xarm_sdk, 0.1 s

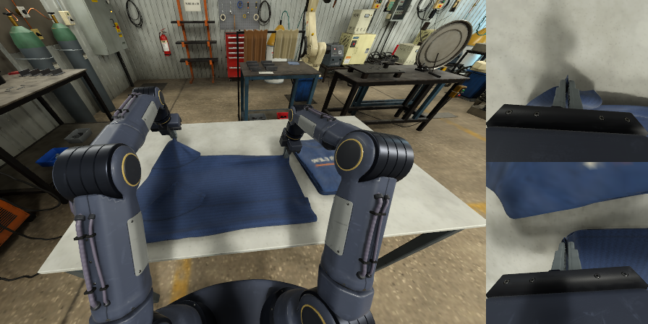R 603 -265 852, 18 0 -98, -98 -3 -18, 4. L 682 232 941, 45 1 -89, 3 -100 0, 4. Base. Camera 56 -9 1339, 73 -7 -68, -10 -99 0
right.set_servo_cartesian([603.2, -264.8, 852.0, -169.4, -0.1, -88.4])
right.set_gripper_position(31)
left.set_servo_cartesian([682.3, 231.9, 941.1, -180.0, -26.7, 1.7])
left.set_gripper_position(32)
base.move(0.0, 0.0, 0.0)

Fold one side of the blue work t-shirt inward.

right.set_servo_cartesian([595.5, -265.1, 857.1, -166.9, 0.0, -87.9])
right.set_gripper_position(0)
left.set_servo_cartesian([657.1, 231.5, 960.2, -180.1, -27.6, 1.8])
left.set_gripper_position(41)
base.move(0.1, 0.0, 0.0)
